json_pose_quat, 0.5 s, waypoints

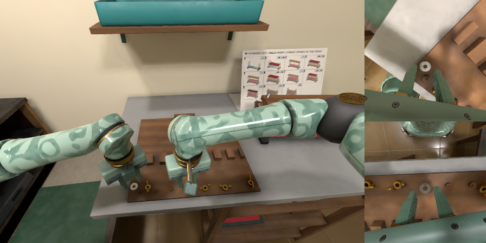R 391 -14 50, -1 0 -100, -26 96 0, 32. L 395 156 44, -1 0 -100, 57 -82 -1, 32. Base. Head 0 42. Camera 161 0 503, 74 0 -67, 0 -100 0
{"right": {"position": [0.391, -0.014, 0.050], "rotation": [0.004, 0.133, -0.991, 0.000], "gripper": 0.032}, "left": {"position": [0.395, 0.156, 0.044], "rotation": [0.004, -0.954, -0.298, 0.006], "gripper": 0.032}, "base": [0.000, 0.000, 0.000], "head": [0.000, 0.732]}

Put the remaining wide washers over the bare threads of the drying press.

{"right": {"position": [0.392, -0.014, 0.027], "rotation": [0.004, 0.135, -0.991, 0.001]}, "left": {"position": [0.395, 0.156, 0.020], "rotation": [0.003, -0.954, -0.298, 0.005]}}
